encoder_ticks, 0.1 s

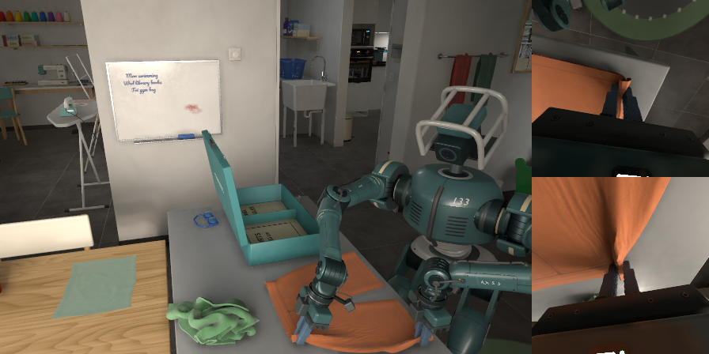R joints 96 3 -114 47 -90 74 -106, 656 -98 797, 28 -21 -94, 50 87 -4, 12. L joints 101 37 -106 107 97 -76 38, 428 125 794, -2 -4 -100, 50 87 -4, 11. Torso joints 245. Base. Camera 1260 404 1550, -65 -67 -36, -72 69 0
3146,2087,755,2580,1028,2888,845,12,3192,2467,838,3266,3154,1179,2483,11,245,0,0,2048

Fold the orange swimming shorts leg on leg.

3144,2088,754,2580,1028,2887,844,12,3189,2467,835,3267,3152,1181,2483,11,245,0,0,2048
